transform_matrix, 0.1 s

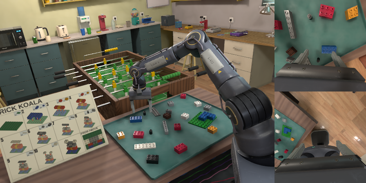R 376 -33 381, 0 0 -100, 0 -100 0, 110. L 330 655 72, -1 -1 -100, -18 98 -1, 80. Base. Camera -637 341 642, 86 29 -41, 28 -96 -10
right matrix: 1.000 0.000 0.000 0.376 0.000 -1.000 -0.001 -0.033 0.000 0.001 -1.000 0.381; gripper: 0.110
left matrix: -0.984 -0.180 -0.012 0.330 -0.180 0.984 -0.008 0.655 0.013 -0.006 -1.000 0.072; gripper: 0.080
base: 0.000 0.000 0.000

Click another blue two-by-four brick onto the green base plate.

right matrix: 1.000 0.000 0.000 0.376 0.000 -1.000 -0.001 -0.034 0.000 0.001 -1.000 0.381
left matrix: -0.975 -0.222 -0.007 0.325 -0.222 0.975 0.003 0.689 0.006 0.005 -1.000 0.062
